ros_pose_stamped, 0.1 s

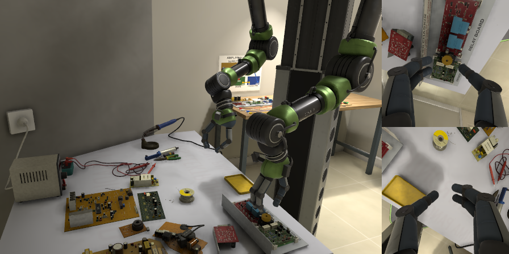R 283 -190 134, 39 -13 -91, 23 -95 23, 25, tips 0 -22 145, 12 21 146, -12 21 147. L 424 101 83, 11 -5 -99, -93 34 -12, 50, tips 0 35 146, 12 -33 147, -12 -33 147. Base. Camera 1122 371 543, -74 -59 -31, -63 78 2
right_pose: {position: {x: 0.2830, y: -0.1896, z: 0.1344}, orientation: {x: 0.968, y: 0.135, z: 0.189, w: 0.091}}
right_gripper: {position: 0.0252}
right_thumb: {thumb_x: 0.0000, thumb_y: -0.0216, thumb_z: 0.1450}
right_index: {index_x: 0.0115, index_y: 0.0206, index_z: 0.1465}
right_middle: {middle_x: -0.0115, middle_y: 0.0207, middle_z: 0.1465}
left_pose: {position: {x: 0.4242, y: 0.1007, z: 0.0829}, orientation: {x: -0.572, y: 0.818, z: -0.051, w: 0.030}}
left_gripper: {position: 0.0505}
left_thumb: {thumb_x: 0.0000, thumb_y: 0.0346, thumb_z: 0.1457}
left_index: {index_x: 0.0115, index_y: -0.0331, index_z: 0.1468}
left_middle: {middle_x: -0.0115, middle_y: -0.0330, middle_z: 0.1466}
base: {forward: 0.0000, left: 0.0000, turn_left: 0.000}

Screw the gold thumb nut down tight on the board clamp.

right_pose: {position: {x: 0.2827, y: -0.1894, z: 0.1346}, orientation: {x: 0.968, y: 0.135, z: 0.190, w: 0.091}}
right_gripper: {position: 0.0254}
right_thumb: {thumb_x: 0.0000, thumb_y: -0.0217, thumb_z: 0.1450}
right_index: {index_x: 0.0115, index_y: 0.0207, index_z: 0.1464}
right_middle: {middle_x: -0.0115, middle_y: 0.0210, middle_z: 0.1461}
left_pose: {position: {x: 0.4178, y: 0.1070, z: 0.1042}, orientation: {x: -0.641, y: 0.759, z: -0.102, w: 0.053}}
left_gripper: {position: 0.0504}
left_thumb: {thumb_x: 0.0000, thumb_y: 0.0345, thumb_z: 0.1458}
left_middle: {middle_x: -0.0115, middle_y: -0.0328, middle_z: 0.1465}
base: {forward: 0.0000, left: 0.0002, turn_left: 0.000}
